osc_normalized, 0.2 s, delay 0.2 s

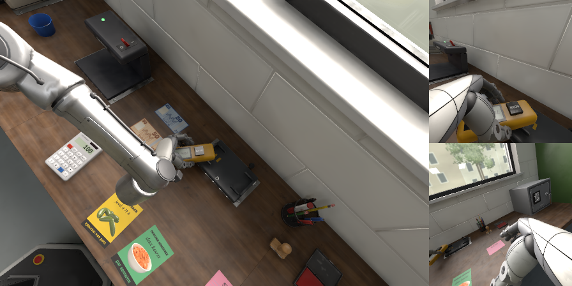R 481 -52 267, 4 79 -61, 100 -3 4, 104, tips 9 -10 133, 25 112 135, 7 113 135, -11 113 131. L 604 553 92, 65 19 -74, 21 -98 -6, 50, tips 13 -18 134, 25 -84 136, 7 -84 136, -11 -84 132. Camera 577 292 758, 14 41 -90, 99 2 17

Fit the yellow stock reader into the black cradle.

[0.000, 0.000, 0.000, 0.000, 0.000, 0.000, -1.00, 0.000, 0.000, 0.000, 0.000, 0.000, 0.000, 0.000, 0.000, 0.000, 0.000, 0.000, 0.000, 0.094, -0.014, 0.004, 0.003, 0.013, -0.225, 0.33, 0.000, 0.000, 0.000, 0.000, 0.000, 0.000, 0.000, 0.000, 0.000, 0.000, 0.000, 0.000]
